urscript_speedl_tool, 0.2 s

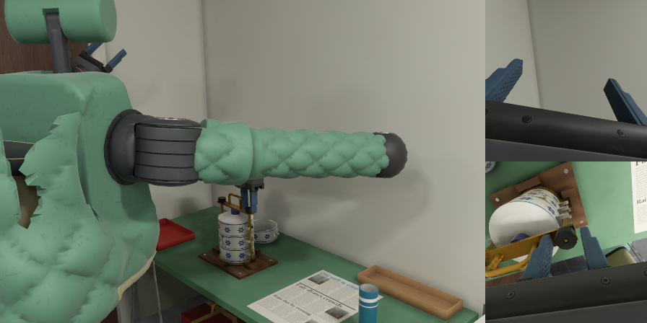R 1 602 1620, 0 100 0, 55 0 -83, 38. L -443 87 1804, 65 -60 47, 73 32 -60, 110. Camera 819, -1 27 96, 100 3 0

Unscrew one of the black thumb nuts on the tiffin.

speedl(in_tool([0.005, 0.000, 0.000, 0.00, 0.00, 2.05]), a=5) # right
rq_move(167) # right
speedl(in_tool([0.000, 0.002, 0.001, 0.00, 0.00, 0.00]), a=5) # left
rq_move(0) # left
